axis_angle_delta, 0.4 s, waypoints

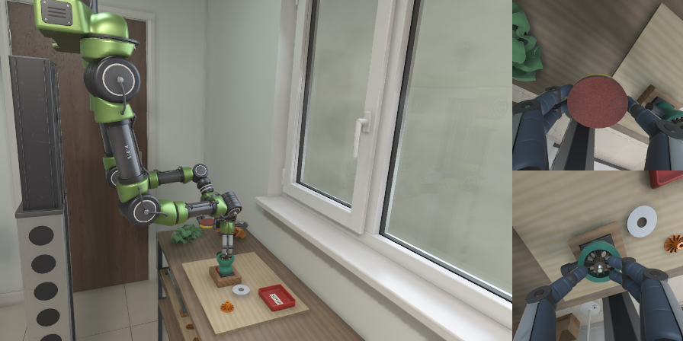R 503 -64 905, 0 0 -100, -29 -96 0, 29, tips 0 -23 145, 12 22 146, -12 23 146. L 499 158 942, 0 0 -100, 40 -92 0, 67, tips 0 43 145, 12 -41 147, -12 -41 146. Base. Camera 19 -1214 1526, 45 87 -22, 89 -45 6

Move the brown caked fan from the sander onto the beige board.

right position: 0.0 0.0 -1.0; gripper: 2.9; thumb: 0.0 -0.1 0.1; index: 0.0 0.0 0.1; middle: 0.0 -0.1 0.0
left position: 0.0 0.0 0.0; rotation: 1.00 -0.02 -0.02 0.1; gripper: 5.2; thumb: 0.0 -1.9 -0.3; index: 0.0 1.3 -0.2; middle: 0.0 1.4 -0.2
base: 0.0 0.0 0.0
